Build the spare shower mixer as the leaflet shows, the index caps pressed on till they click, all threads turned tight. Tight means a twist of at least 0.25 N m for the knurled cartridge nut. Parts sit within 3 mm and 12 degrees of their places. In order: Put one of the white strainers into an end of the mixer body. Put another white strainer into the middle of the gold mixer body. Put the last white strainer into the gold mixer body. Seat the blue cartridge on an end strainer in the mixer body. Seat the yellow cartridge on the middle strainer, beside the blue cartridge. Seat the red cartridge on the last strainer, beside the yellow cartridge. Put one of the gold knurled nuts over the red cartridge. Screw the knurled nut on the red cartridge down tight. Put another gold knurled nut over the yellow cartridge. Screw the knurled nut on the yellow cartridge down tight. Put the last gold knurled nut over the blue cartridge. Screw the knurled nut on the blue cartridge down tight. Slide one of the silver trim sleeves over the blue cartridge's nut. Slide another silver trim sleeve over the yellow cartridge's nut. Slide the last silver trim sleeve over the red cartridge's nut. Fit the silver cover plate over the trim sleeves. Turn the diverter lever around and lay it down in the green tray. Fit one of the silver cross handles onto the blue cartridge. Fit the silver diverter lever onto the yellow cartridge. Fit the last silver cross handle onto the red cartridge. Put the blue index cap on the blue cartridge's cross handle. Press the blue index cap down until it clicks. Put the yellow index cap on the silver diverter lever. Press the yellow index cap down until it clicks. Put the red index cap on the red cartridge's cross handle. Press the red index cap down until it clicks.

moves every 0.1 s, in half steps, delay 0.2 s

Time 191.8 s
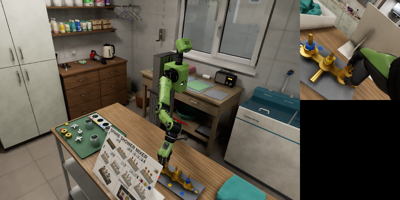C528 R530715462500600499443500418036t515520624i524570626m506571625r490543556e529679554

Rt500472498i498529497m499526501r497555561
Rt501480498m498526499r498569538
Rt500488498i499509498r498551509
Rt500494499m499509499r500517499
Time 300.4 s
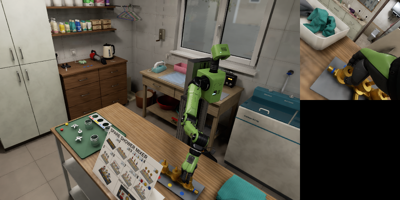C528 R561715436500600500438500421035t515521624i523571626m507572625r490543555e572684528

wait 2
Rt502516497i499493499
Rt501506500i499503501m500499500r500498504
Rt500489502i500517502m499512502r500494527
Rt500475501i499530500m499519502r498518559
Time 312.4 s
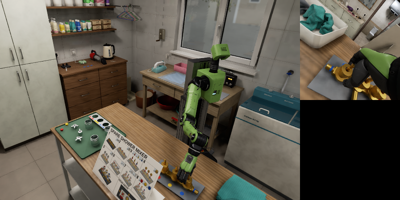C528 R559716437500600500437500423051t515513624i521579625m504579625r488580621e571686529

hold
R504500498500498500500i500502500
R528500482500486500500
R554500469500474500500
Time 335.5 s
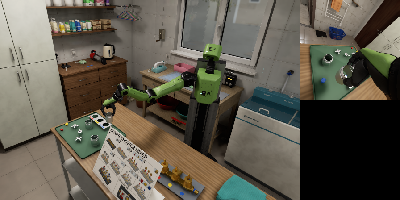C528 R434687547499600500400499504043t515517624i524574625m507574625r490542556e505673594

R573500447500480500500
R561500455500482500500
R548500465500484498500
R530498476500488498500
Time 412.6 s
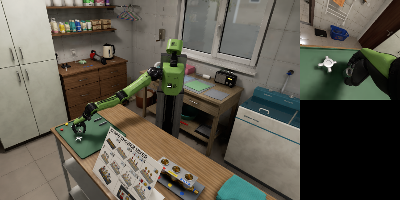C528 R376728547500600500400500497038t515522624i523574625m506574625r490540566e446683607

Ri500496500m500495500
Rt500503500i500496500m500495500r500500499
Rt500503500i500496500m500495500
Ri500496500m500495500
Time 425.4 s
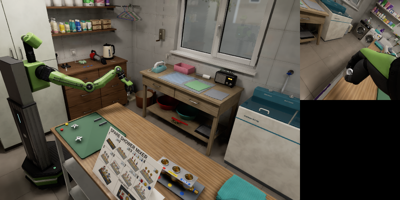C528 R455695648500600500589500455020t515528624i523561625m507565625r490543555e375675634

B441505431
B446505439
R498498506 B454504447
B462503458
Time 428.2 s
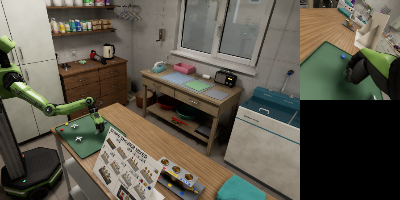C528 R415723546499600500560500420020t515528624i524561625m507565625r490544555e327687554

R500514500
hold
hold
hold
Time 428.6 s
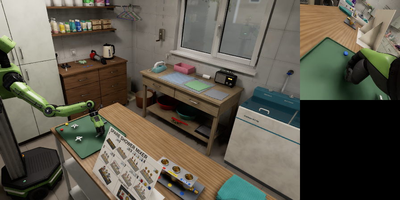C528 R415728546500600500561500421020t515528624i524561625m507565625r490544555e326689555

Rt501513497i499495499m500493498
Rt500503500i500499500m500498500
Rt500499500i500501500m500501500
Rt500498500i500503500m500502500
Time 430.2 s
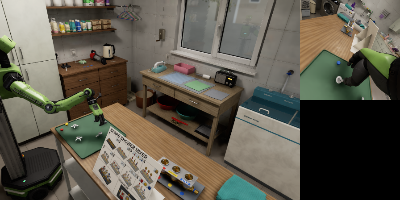C528 R415701546500600500563500422042t515518624i524575625m506576625r490540565e330681554

R484486502
R492496500
hold
hold
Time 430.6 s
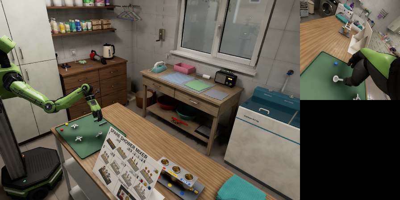C528 R412695547500600500561500421042t515518625i524575625m506576625r490540566e330679553

R500500500
B504500504
B511500512
B520500519
B528501526
R502502504 B536501533
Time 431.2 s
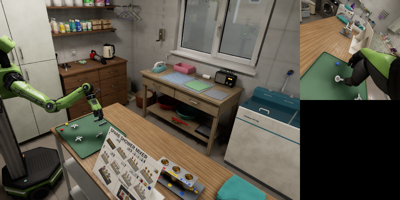C528 R414695551501600500562500422042t515518625i524575625m506576625r490540566e333679556

B542501539
R500500502 B549502546
B555502555
R500502506 B560503560
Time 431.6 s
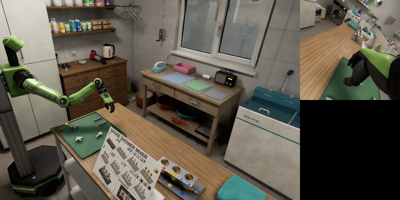C528 R430695581500600500570500429042t515518624i524575625m506576625r490540566e349679577

R500502506 B563503565
B566504568
B569504571
R498498502 B571505572
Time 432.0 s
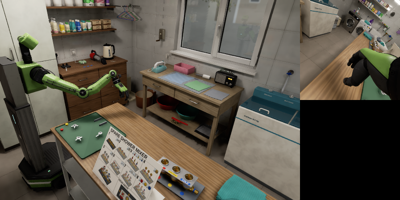C528 R451695636500600500582500442042t515518625i524575625m506576625r490540566e371679617

B571505573
B570505571
R496496498500500500500 B569505569
B566504566
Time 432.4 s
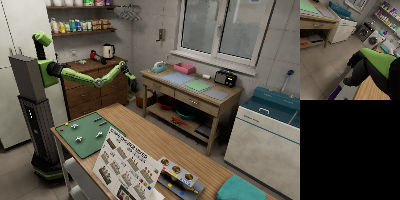C528 R461696706500600500592500461042t515518625i524575625m506576625r490540566e387679670

B563504563
B559504560
B554503555
B547503546
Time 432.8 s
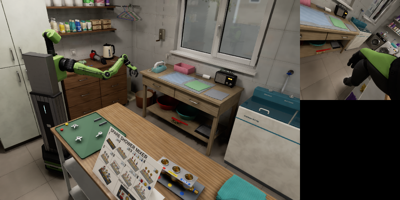C528 R457695772500600500598500481042t515518625i524575625m506576625r490540566e392679722

R500496496 B541502540
B534502533
B526501524
R500498498 B518501516
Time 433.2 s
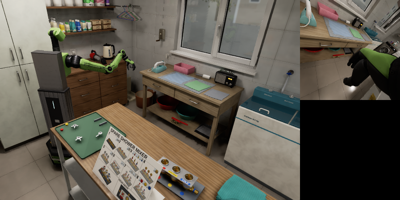C528 R445695820500600500600500496042t515518625i524575625m506576625r490540566e388679761

R502496494 B509501508
B502501502
R502498496 B498501496
B497501490
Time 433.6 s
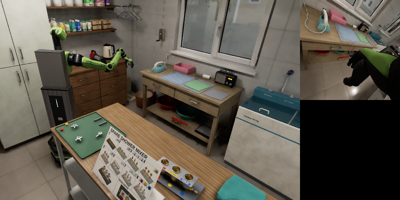C528 R439695837500600500600500502042t515518625i524575625m506576625r490540566e386679775

B496501483
B494501476
R500498498 B492501469
R500498496 B491501462
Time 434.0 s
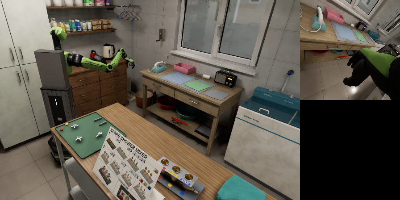C528 R443695830500600500600500498042t515518625i524575625m506576625r490540566e388679770

R500498496500502500500 B490501456
B489501450
B488501445
B487501440
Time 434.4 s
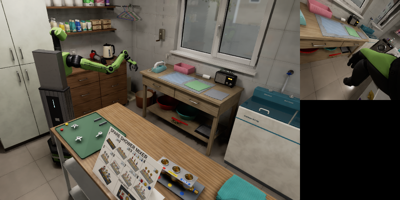C528 R456695805500600500599500486042t515518625i524575625m506576625r490540566e394679753

R500498498 B486502435
B485502430
B484502427
B483502426
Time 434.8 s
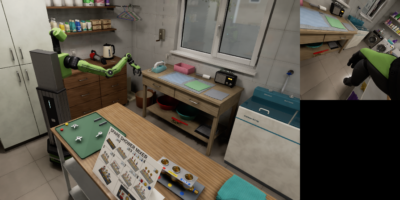C528 R469695766500600500595500468042t515518625i524575625m506576625r490540566e398679725

B483502422
R498498498 B483502420
B483502419
R500500500 B482502418
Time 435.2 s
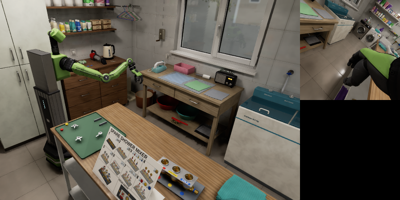C528 R475695712500600500584500446042t515518625i524575625m506576625r490540566e396678690

B482502418
B482502419
B483502420
B483502421
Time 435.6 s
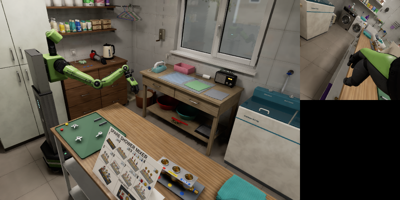C528 R467695654500600500568500427042t515518625i524575625m506576625r490540566e385678652

B484502423
B484502426
B485502429
B486502433
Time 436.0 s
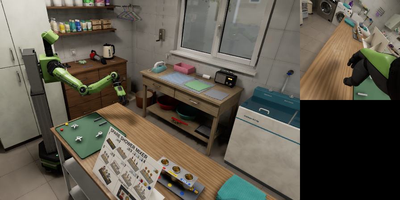C528 R445695602500600500548500412042t515518625i524575625m506576625r490540566e366678620

B487502438
B487502441
B489502447
R498498502 B490502453
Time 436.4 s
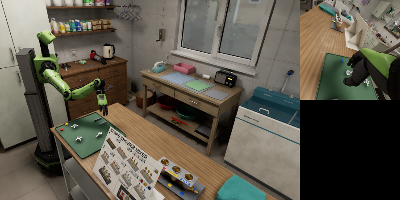C528 R417695563500600500528500404042t515518625i524575625m506576625r490540566e343678597

R502500504 B491502458
B492502464
R500500502 B494502470
B496502477
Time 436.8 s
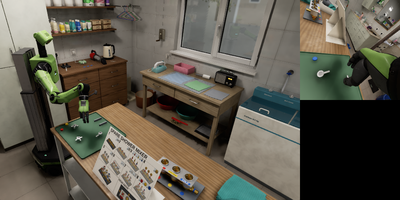C528 R392695539500600500514500401042t515518625i524575625m506576625r490540566e324678584

B497502483
R504500504500498500500 B498502488
hold
R500500502500500500500
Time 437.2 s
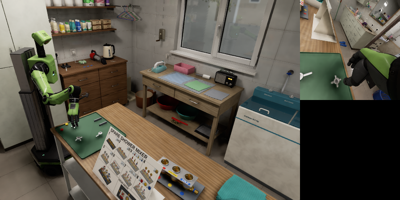C528 R379695529500600500507500400042t515518625i524575625m506576625r490540566e315679579

hold
hold
hold
hold
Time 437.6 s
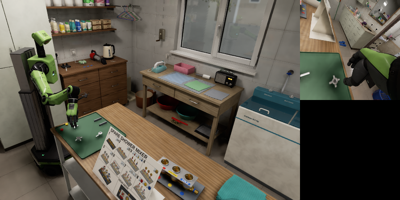C528 R378695529500600500506500400042t515518625i524575625m506576625r490540566e314679578

hold
hold
R506512506 B500500500
R510528510500498500500
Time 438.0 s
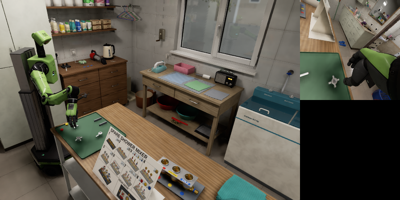C528 R378695528500600500506500400042t515518625i524575625m506576625r490540566e314679578

R508546508500500500500
R502560504500504500500
R500574502500506500500
R500580502
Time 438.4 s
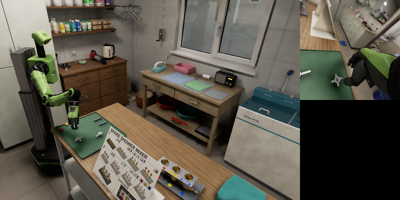C528 R379702529500600500506500400042t515518625i524575625m506576625r490540566e313681579

R500578500500502500500
R500570500
R500558502
R500546502
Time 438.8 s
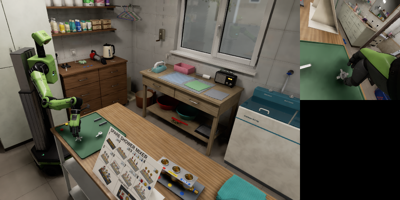C528 R379719529499600500503500400042t515518625i524575625m506576625r490540566e311687581

R500530500
R502516500500498500500
R500508500
hold
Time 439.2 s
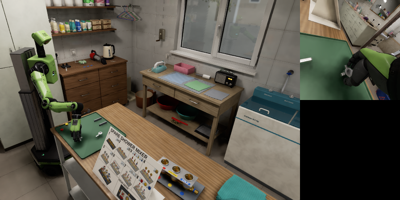C528 R379728529500600500503500400042t515518625i524575625m506576625r490540566e310691583

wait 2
Rt500505500i500495500m500495500
hold
Rt500505500i500495500m500495500
Rt500505500i500495500m500495500
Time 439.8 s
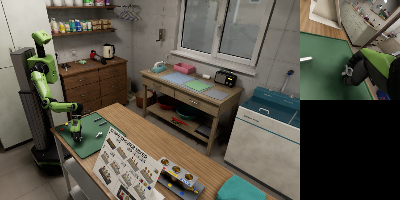C528 R379729529500600500504500400038t515520625i524573625m506573626r490540566e310691583

Rt500501500i500495500m500494500
Rt500504499i499498500m500498499
Rt501512497i499496499m500496498r500500498
Rt502521495i499493498m500494497r500500497
R500492502t502521495i499492498m500492497
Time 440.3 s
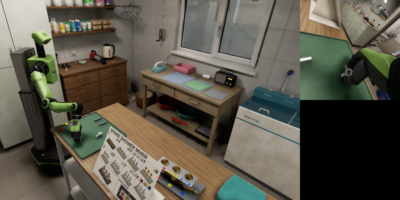C528 R379729529500600500504500400032t515522625i524568626m506569626r490540566e310691583

R500478502500502500500i499490497m499490496r500500497
R500462500i499489497m499489496r500500497
R500448500t501519494
R500430500m499490497r500500497
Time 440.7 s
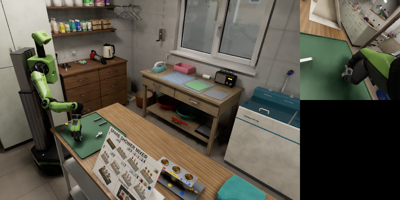C528 R379727530500600500504500400028t515526624i523568625m507569625r490540563e310691583

R500416500
R500410506500496500500
R502410518500492500500r500501498
R508422534500488500500
